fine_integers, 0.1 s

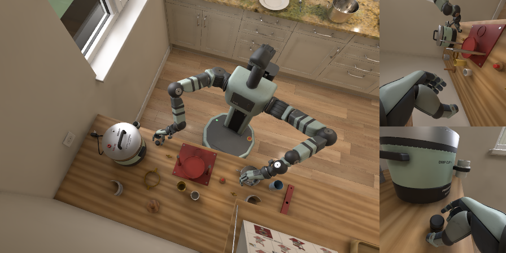R 568 -367 28, 67 5 -74, 8 -100 0, 36, tips 13 6 105, 13 73 106, 5 36 63, -8 34 55. L 547 249 285, 53 6 -84, -36 92 -16, 44, tips 13 -10 104, 18 -67 105, 3 -67 105, -10 -68 102. Base. Camera 863 92 1527, -32 -21 -93, -54 84 0
56750,-36690,2755,-29002,-1089,-11248,3581,1250,621,10453,1269,7286,10563,534,3638,6284,-830,3379,5523,54670,24883,28480,-5352,25231,-769,4411,1272,-1050,10442,1809,-6714,10479,342,-6729,10489,-1039,-6761,10210,0,0,0

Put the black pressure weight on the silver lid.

56758,-36689,2747,-29003,-1085,-11241,2904,1250,1115,10453,1269,6886,10563,535,3640,6318,-831,3379,5513,54682,24877,28476,-5352,25234,-763,4395,1290,-1078,10441,1806,-6720,10476,346,-6739,10487,-1036,-6780,10212,22,-11,1
